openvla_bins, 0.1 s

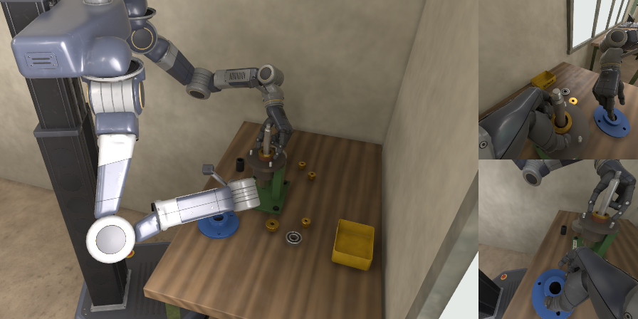R -60 129 1091, -50 57 66, 40 -52 75, 44, tips 15 6 124, 15 87 125, 7 43 74, -10 40 66, -22 39 59. L 87 -28 1153, -39 89 22, -68 -44 58, 38, tips 15 -11 124, 15 -83 125, 6 -43 74, -10 -40 66, -21 -39 59. Base. Camera 821, 2 -81 -58

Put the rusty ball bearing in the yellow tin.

128 128 128 128 128 128 117 128 128 128 128 128 128 128 128 128 128 128 128 128 128 128 128 128 128 128 128 128 99 128 128 128 128 128 128 128 128 128 128 128 128 128 128 128 128 128 128
